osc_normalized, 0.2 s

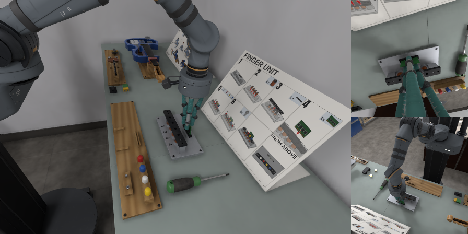R 639 -79 55, -1 0 -100, 51 -86 -1, 20. Base. Camera 405 -547 493, 29 73 -62, 95 -30 8

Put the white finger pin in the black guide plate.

[0.000, 0.000, 0.020, 0.000, 0.000, 0.000, 0.69, 0.000, 0.000, 0.000]
